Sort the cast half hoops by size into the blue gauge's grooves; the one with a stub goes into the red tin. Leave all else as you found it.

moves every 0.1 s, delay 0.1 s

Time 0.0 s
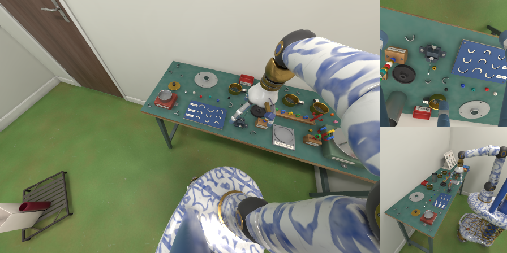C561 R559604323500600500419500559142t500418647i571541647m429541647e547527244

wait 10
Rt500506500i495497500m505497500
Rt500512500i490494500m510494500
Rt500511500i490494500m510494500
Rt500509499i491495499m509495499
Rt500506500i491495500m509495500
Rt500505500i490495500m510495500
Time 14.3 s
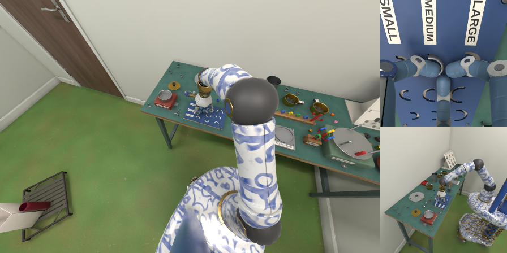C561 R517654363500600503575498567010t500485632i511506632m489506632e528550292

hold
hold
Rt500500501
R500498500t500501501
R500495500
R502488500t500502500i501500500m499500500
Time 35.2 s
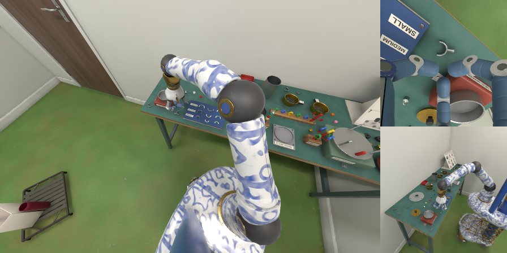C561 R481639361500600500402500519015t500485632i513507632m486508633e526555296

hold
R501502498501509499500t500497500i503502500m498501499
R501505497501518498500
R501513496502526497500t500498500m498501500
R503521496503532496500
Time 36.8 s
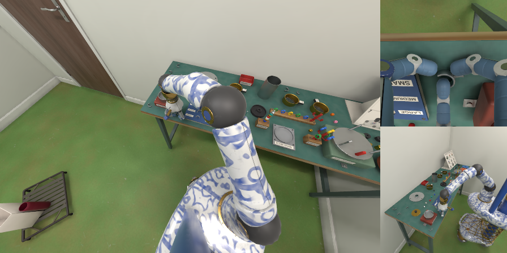C561 R482656358510599504439503579018t500483632i515509632m485508633e517557294

Rt500504500i496497500m504498500
Rt500504500i496497500m504498500
Rt500504500i496497500m504498500
Rt500504500i496498500m504497500
Rt500504500i496498500m504497500
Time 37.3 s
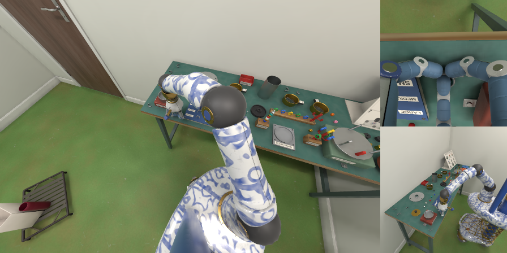C561 R482656358510599504439503579005t500490632i509505633m491505633e517557294

Rt500500499i499500499m501499499
Rt500502498i496498497m504498496
R501499500t500503497i495498496m505497495
R501490500i496498497
R503480500
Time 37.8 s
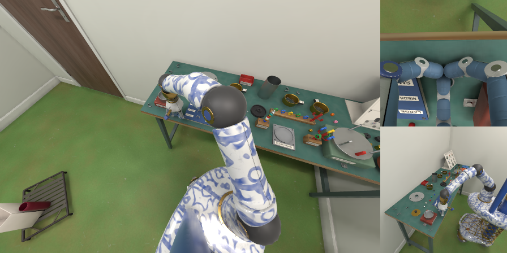C561 R482655358510599504439503579003t500491632i508505633m491505633e517557294

R515472500500496500500
R530470501499492501500
R546475501498489501500
R556484501498487501500
R560491501498486501500
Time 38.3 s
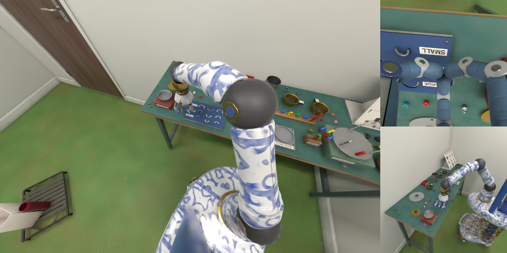C561 R498642358508600504429503570003t500491632i508505633m491505633e526548290

R560496501498485501500
R561498501498485501500
R560499501498485502500
R561499502498485502500
R561499502498486501500
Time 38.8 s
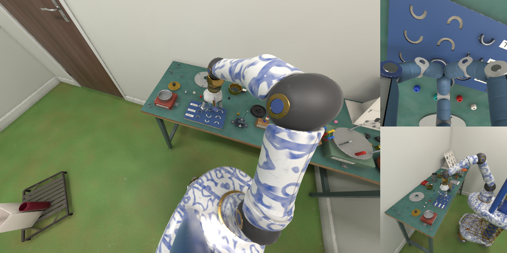C561 R531640358503600502412501548003t500491632i508505633m492505633e544542285

R558498501498486501500
R555498501499486501500
R541499501500490501500
R527500500500493500500
R513500500
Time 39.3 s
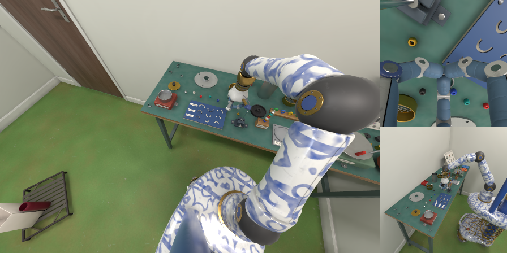C561 R558639358500600501404499526003t500491632i508505633m492505633e558542284

hold
hold
hold
hold
B505502505
B513505513
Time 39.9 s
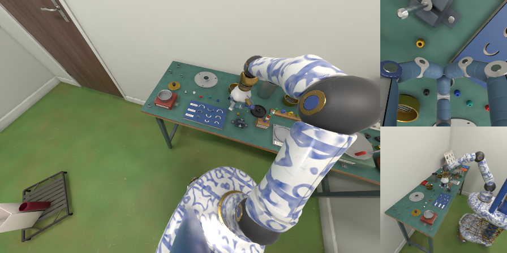C561 R561639358500600500403500524003t500491632i508505633m492505633e559542284

B521509521
B528513528
B535516535
B539518539
B540518541
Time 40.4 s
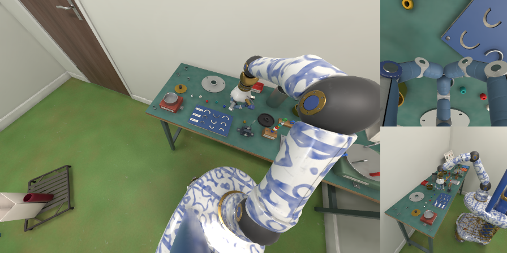C561 R560639358500600501403500525003t500491632i508505633m492505633e559542286

B540518541
B538518539
B534516534
B528512528
B521509521
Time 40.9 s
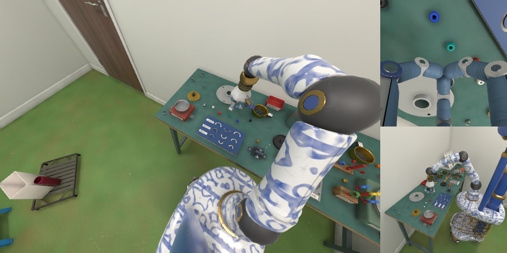C561 R561640358500600500403500525003t500491632i508505633m492505633e559542283

B513506513
hold
hold
R501499499
hold
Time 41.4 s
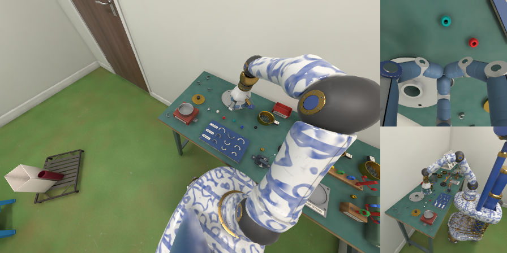C561 R561639358500600500403500525003t500491632i508505633m492505633e559542284

hold
hold
R509500500499498499500
R521501501499495498500
R534502501498492498500
